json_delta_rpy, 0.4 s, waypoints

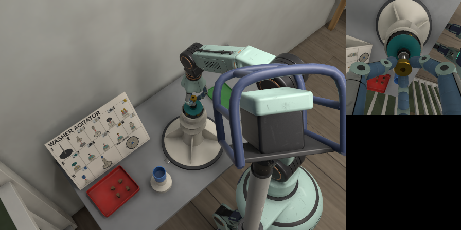R 393 11 376, 1 0 -100, -98 21 -1, 23, tips 0 -20 146, 17 10 146, -17 10 146. Base. Camera -125 540 1463, 41 -33 -85, -69 -73 -5

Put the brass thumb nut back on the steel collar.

{"arm": {"position": {"x": 0.6, "y": -0.5, "z": -9.1}, "grip": 0.05, "thumb": {"thumb_x": 0.0, "thumb_y": 12.1, "thumb_z": -5.6}, "index": {"index_x": -11.8, "index_y": -8.7, "index_z": -6.6}, "middle": {"middle_x": 11.8, "middle_y": -8.6, "middle_z": -6.6}}}
